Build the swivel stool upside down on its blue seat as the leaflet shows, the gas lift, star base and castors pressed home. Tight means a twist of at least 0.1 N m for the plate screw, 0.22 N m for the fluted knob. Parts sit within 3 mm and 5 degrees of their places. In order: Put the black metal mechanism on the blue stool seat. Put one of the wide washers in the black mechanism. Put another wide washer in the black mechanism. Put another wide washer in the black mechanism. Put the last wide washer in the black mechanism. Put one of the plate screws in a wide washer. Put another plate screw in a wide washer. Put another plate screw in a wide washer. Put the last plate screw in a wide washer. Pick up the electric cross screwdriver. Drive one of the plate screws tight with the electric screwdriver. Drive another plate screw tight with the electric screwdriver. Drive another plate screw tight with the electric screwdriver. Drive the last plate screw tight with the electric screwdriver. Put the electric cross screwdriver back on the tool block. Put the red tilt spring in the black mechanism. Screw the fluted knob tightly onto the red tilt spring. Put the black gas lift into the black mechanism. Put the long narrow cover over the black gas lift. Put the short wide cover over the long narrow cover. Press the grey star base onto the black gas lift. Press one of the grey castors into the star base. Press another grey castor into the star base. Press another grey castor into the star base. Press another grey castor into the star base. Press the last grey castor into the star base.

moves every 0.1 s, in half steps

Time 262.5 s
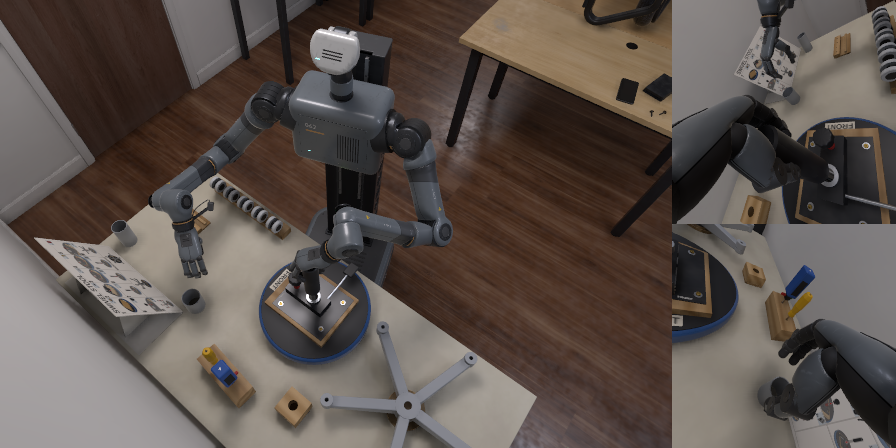C558 R389831427500600501519501402058t516509623i527584625m506585625r484584621e403810528 L478806408498600497600501497038t517480623i526427624m506424624r486433621e571804438

L503540501
hold
L501534497r500506498
L501522497
L501510497
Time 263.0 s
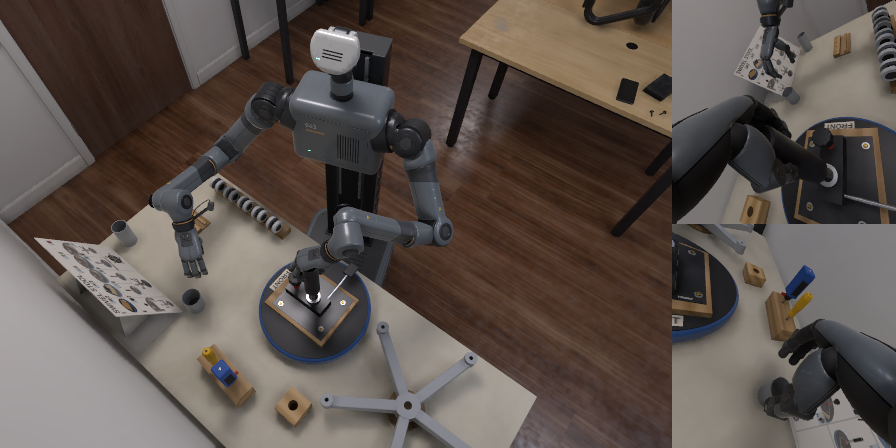C558 R389831427500600501519501402058t516509623i527584625m506585625r484584621e403810528 L478806408499600498600501497037t515479623i526428624m506423625r486434621e572804438

L501500497
L502490499
L502484499
L502480499r500503499
L502478499
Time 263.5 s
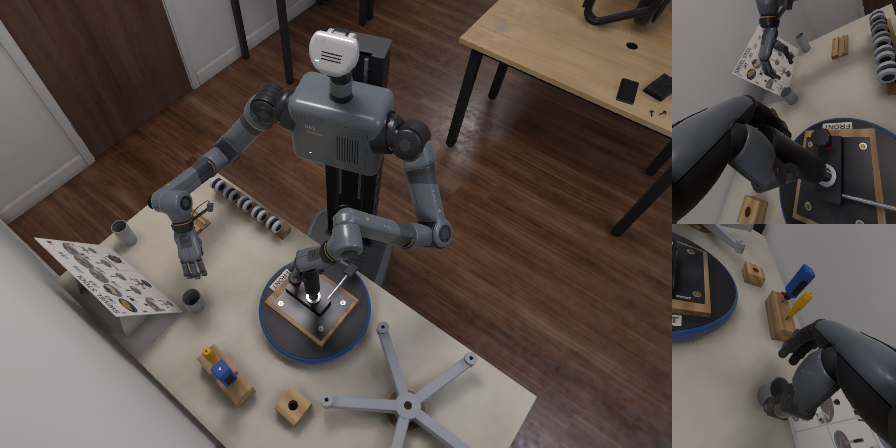C558 R389831426500600501519501402058t516509623i527584625m506585625r484584621e402810528 L478806408500600500600500496037t515479623i526428624m506423625r486435620e571804438

R501498502
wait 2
L502484499t505462486i498523493m500515496
Lt501486497i499508498m500505499r500501500
Lt500501500i500499500m500499500r500499500
Lt500501500i500499500m500499500r500499500
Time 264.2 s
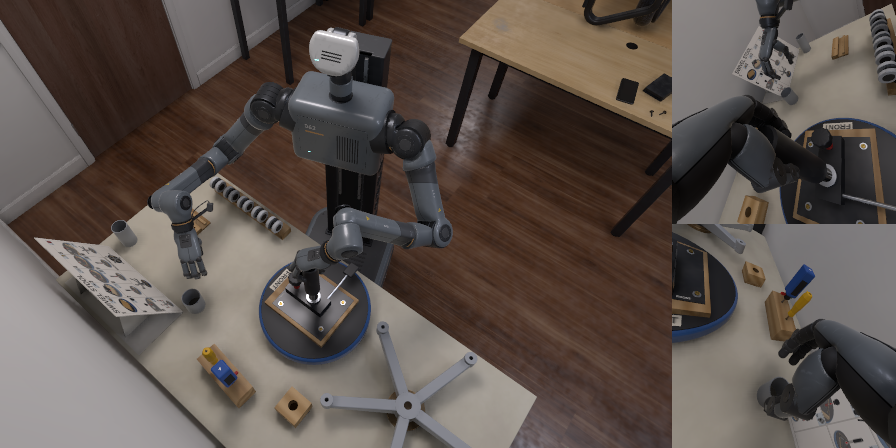C558 R389831426500600501519501402058t516509623i527584625m506585625r484584621e402810528 L478805408500600500600500496039t516480623i526427625m506422625r486434621e571803438

Lt500501500i500499500m500499500r500498500
Lt500502500i500499500m500498500r500497500
Lt500506500i500496500m500495500r499492500
L500500500t501511500i501489500m500489499r499486500
Lt501511500i501485499r499485500
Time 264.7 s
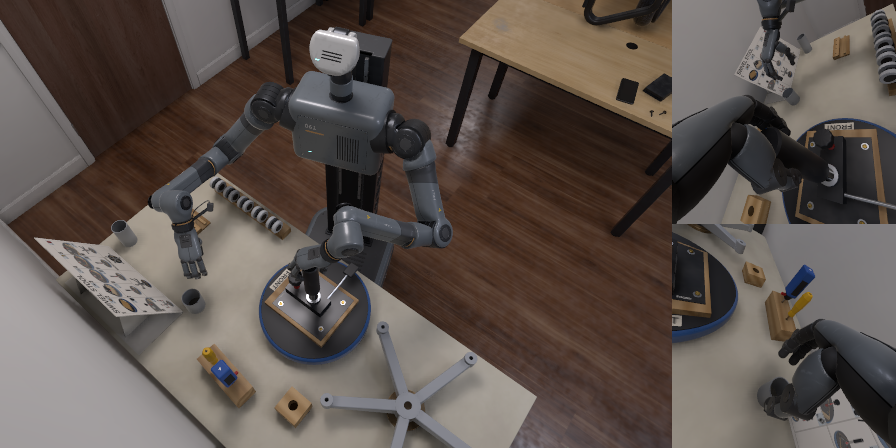C558 R389831426500600501519501402058t516509623i527584625m506585625r484584621e403810528 L479804407499600499600501497053t516487623i527420625m506415625r485425621e571803437

Lt501506500i501491500m500495499r499489500
Li500499500m500501500
Li500503500m500504500
hold
hold
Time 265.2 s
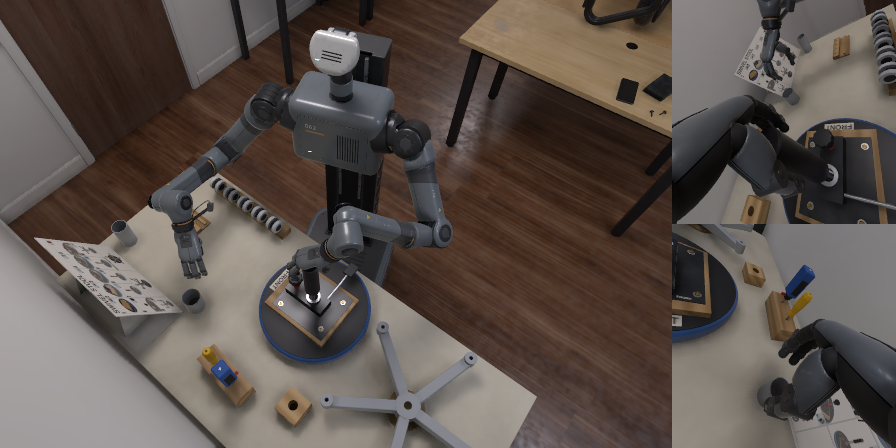C558 R389831426500600501519501402058t516509623i527584625m506585625r484584621e403810528 L478804408499600499600501497063t516493623i527414624m506413625r484414621e571803437

hold
R492488506498500504500t500498500i500502500m500502500r500502500 L500484500t500499500
R480480513494500509500t500493500i501507500m500507500r499507500 L500466500
R457482529490500514500m500506500 L498448501e481486479
R433490544486500519500 L500434500e477482472
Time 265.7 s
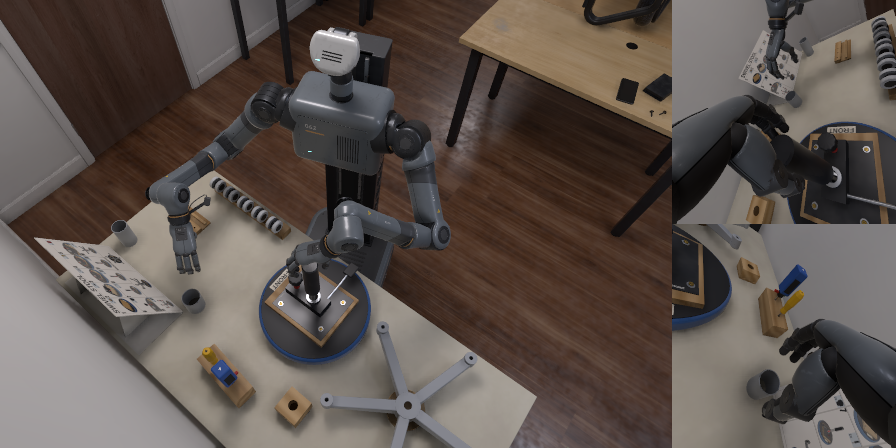C558 R382828431492600495520497402070t516504623i528590625m506590625r484590621e402809532 L478795407499600499600501496062t517493623i527414624m506414625r484414621e569801434

R420502553485500524500 L508426497500496500500
R417510555486500526500 L521432491500490500500e507462471
R418514554488500525500 L551458476501484502500e546466489
R419516551489500527500 L583488462503480501500e566486516
R419516551490500528500 L597506455502478499500e563504533
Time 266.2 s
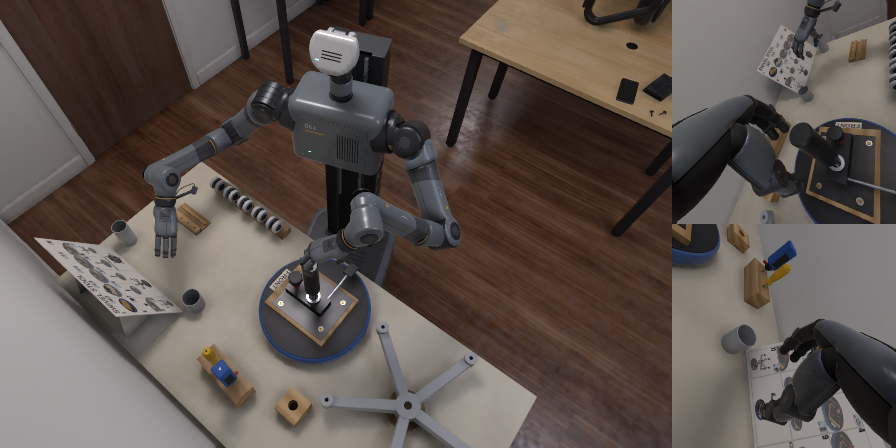C558 R358831446468593483521490403071t516503623i528590625m506591625r483591621e407808547 L492784401499600500600501510062t517492623i527414624m506414625r484414621e575794430

R417518553490500528500 L597512455500478500500
R414522552492500527500 L594514457500478500500
R414520552494500528500 L592514458501478497500
R416518554496500529500 L591514456501478497500
R416520554496500529500 L594514454502478499500
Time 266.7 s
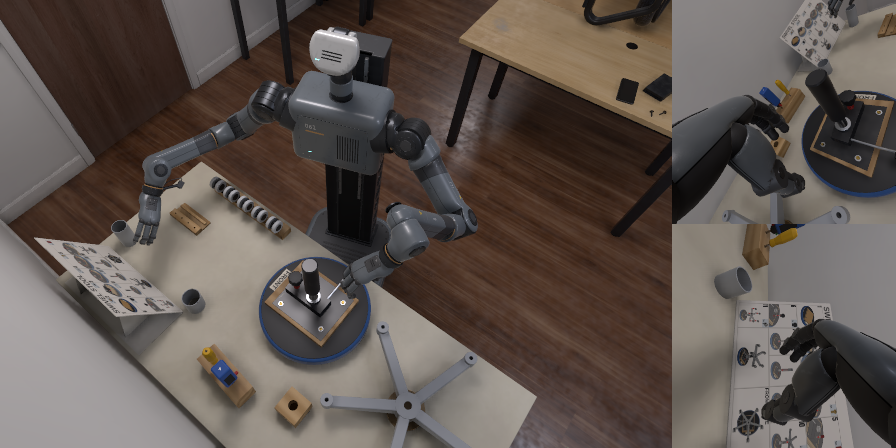C558 R334836460445581477525490404071t516503623i528590625m506591625r483591621e411808554 L517788389499600500595501531062t517492623i527414624m506414625r484414621e589796441

R417520553498502530500 L595514456500478500500
R416520551498502530500 L594512457499478498500e524504529
R416522551500500529500 L591512456501478497500
R419526549503500529500 L591514456502478499500
R428536543503500529500e505516468 L593516455502478499500
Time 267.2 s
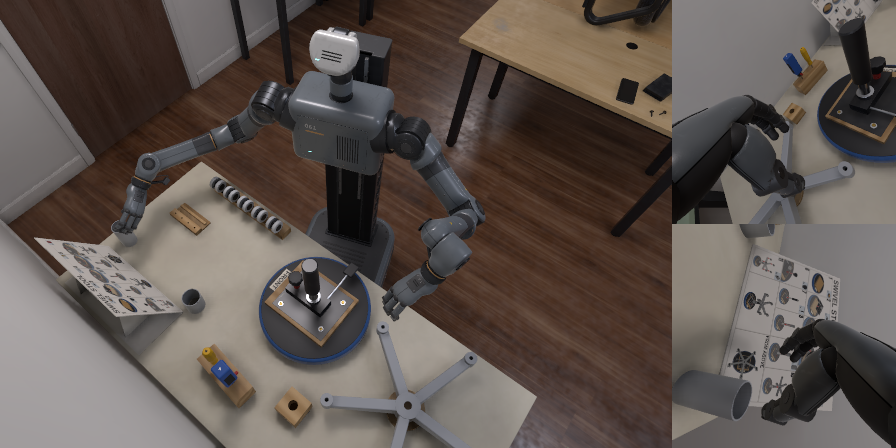C558 R310842475426563477527497404071t516503623i528590625m506591625r483591621e412809552 L543791376499600501587500550062t517492623i527414624m506414625r484414621e596796449

R442544536503500527500e508522461 L594520457499478498500
R469546518503500519500e509518470 L589526460499478498500
R492538503e508512480 L580532466502480499500
R502520499 L556532475500486500500
R500506500 L527530487499490498500
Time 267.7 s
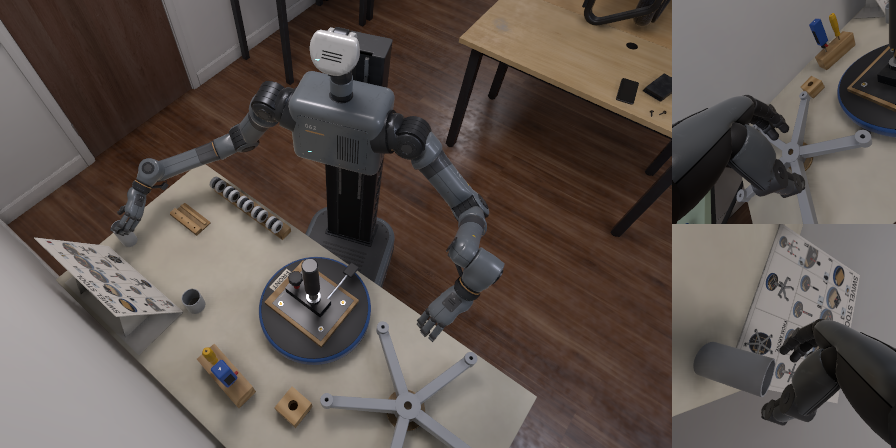C558 R305850478419555478527501404071t516503623i528590625m506591625r483591621e413813544 L563799367499600501577500564062t517492623i527414624m506414625r484414621e600796454

L507518496
hold
hold
hold
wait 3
R500498500
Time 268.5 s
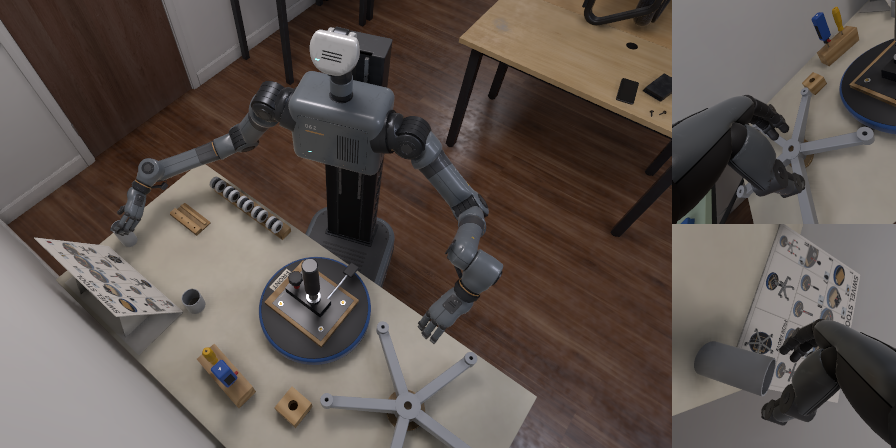C558 R304850478419555478527501404071t516503623i528590625m506591625r483591621e413813544 L563801366500600501576500565062t517492623i527414624m506414625r484414621e600797454

hold
hold
hold
R498510497501502502500
R495524496
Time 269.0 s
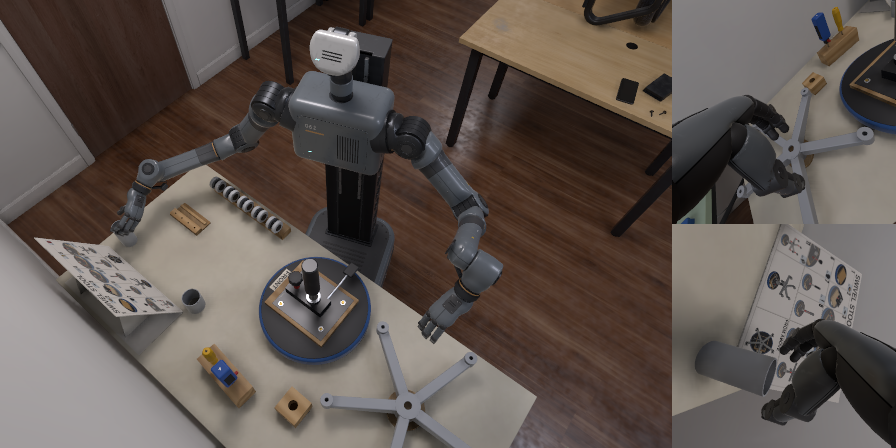C558 R304852478419554479526502403071t516503623i528590625m506591625r483591621e413813544 L563801366500600501576500565062t517492623i527414624m506414625r484414621e600797454

R492540496
R489548495 L501500502
R491544497 L500500500
R493536497 L500500500
R497528499
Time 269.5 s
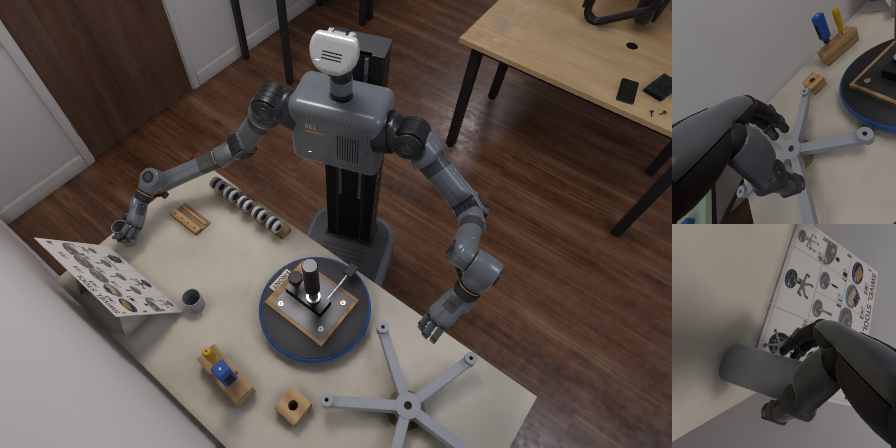C558 R302862477419554479526502404071t516503623i528590625m506591625r483591621e412815537 L563801366500600501576500565062t517492623i527414624m506414625r484414621e600797455

R497520499
R498510501
hold
R500500500
hold
Rt500505500i500496500m500497500r500497500
Rt500507500i499494500m500495500r500495500
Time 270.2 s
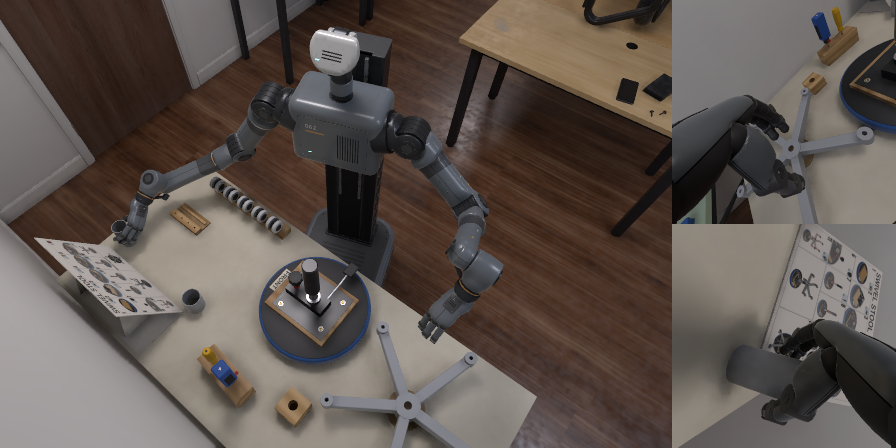C558 R301865477419554479526502403071t516503623i528590625m506591625r483591621e411815535 L563801366500600501576500565062t517492623i527414624m506414625r484414621e600797455

Rt500507500r500495500
Rt500506500i499494500m500495500r500495500
Rt500505500i499495500m500495500r500495500
Rt500505500i499495500m500495500r500495500
Rt500504500i500495500m500495500r500495500
